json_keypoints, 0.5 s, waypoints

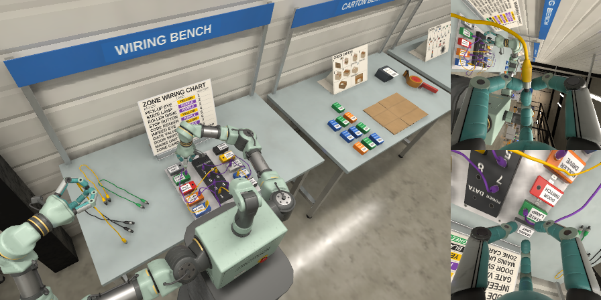R 538 -52 164, 3 2 -100, 1 100 2, 34, tips 0 -25 146, 22 13 146, -22 12 147. L 333 374 553, 44 -88 -17, 61 16 78, 13, tips 0 17 131, 12 -7 131, -11 -6 131. Base. Camera -242 334 1332, 49 -40 -77, -54 -84 9
{"right": {"points": [534.7, -53.7, 284.2, 538.0, -78.7, 163.8, 538.4, -24.7, 164.8], "thumb": [0.0, -25.0, 146.4], "index": [21.6, 12.6, 146.4], "middle": [-21.8, 12.2, 146.6]}, "left": {"points": [280.0, 480.0, 572.7, 342.8, 376.7, 565.2, 322.9, 371.6, 539.9], "thumb": [0.0, 16.7, 130.5], "index": [12.4, -6.9, 130.6], "middle": [-10.8, -5.6, 130.7]}, "base": [0.0, 0.0, 0.000]}

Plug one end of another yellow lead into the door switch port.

{"right": {"points": [534.7, -53.7, 284.3, 537.9, -78.5, 163.9, 538.4, -24.7, 164.8], "index": [21.2, 12.5, 146.4], "middle": [-21.3, 12.1, 146.5]}, "left": {"points": [279.8, 480.3, 533.2, 338.8, 376.1, 520.8, 326.6, 372.9, 505.3], "thumb": [0.0, 7.7, 124.1], "index": [2.3, 5.0, 119.6], "middle": [-7.5, -4.3, 129.3]}, "base": [0.1, 0.1, 0.000]}
